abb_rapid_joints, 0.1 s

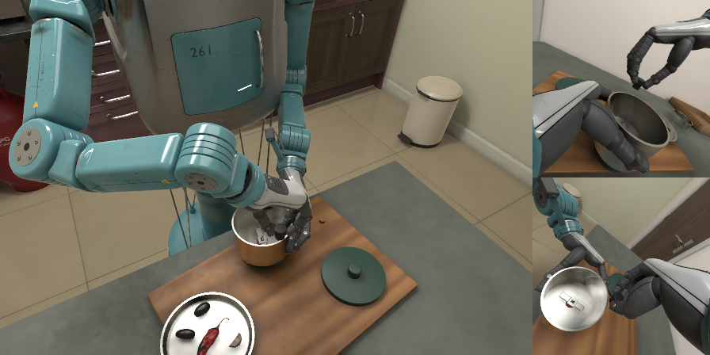R joints 59 25 -50 91 72 -75 -29, 505 -61 147, 1 0 -100, 23 97 0, 14, tips 15 32 124, 24 60 125, 7 62 125. L joints 0 1 -29 102 9 -22 66, 452 -52 76, 29 -90 -34, -95 -30 0, 96, tips 15 21 119, 22 -106 124, 5 -101 126. Torso joints 312. Base. Camera 818 -258 633, -62 34 -70, 47 88 0
T_ROB_R: MoveAbsJ [58.7,25.4,-50.2,91.2,72.0,-75.2,-28.8], vmax, fine, tool0;
T_ROB_R: g_MoveTo 13.7;
T_ROB_R: Set_thumb [14.6,32.1,124.0];
T_ROB_R: Set_index [23.7,59.5,125.2];
T_ROB_R: Set_middle [6.6,62.2,125.0];
T_ROB_L: MoveAbsJ [0.0,1.2,-29.4,102.5,9.0,-22.1,65.8], vmax, fine, tool0;
T_ROB_L: g_MoveTo 96.0;
T_ROB_L: Set_thumb [15.2,21.1,118.8];
T_ROB_L: Set_index [22.0,-105.8,124.2];
T_ROB_L: Set_middle [5.1,-100.8,126.1];
Set_torso [312.3];
Set_base [0.0,0.0,0.0];

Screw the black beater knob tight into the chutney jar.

T_ROB_R: MoveAbsJ [57.8,26.9,-50.2,94.0,76.8,-77.8,-35.2], vmax, fine, tool0;
T_ROB_R: g_MoveTo 0.2;
T_ROB_R: Set_thumb [17.6,55.8,114.9];
T_ROB_R: Set_index [21.2,46.6,120.4];
T_ROB_R: Set_middle [6.0,50.4,120.0];
T_ROB_L: MoveAbsJ [0.0,1.0,-29.4,102.4,8.8,-22.3,65.8], vmax, fine, tool0;
T_ROB_L: g_MoveTo 94.4;
T_ROB_L: Set_thumb [11.7,9.4,121.4];
T_ROB_L: Set_index [20.5,-86.9,129.0];
T_ROB_L: Set_middle [4.7,-90.4,126.5];
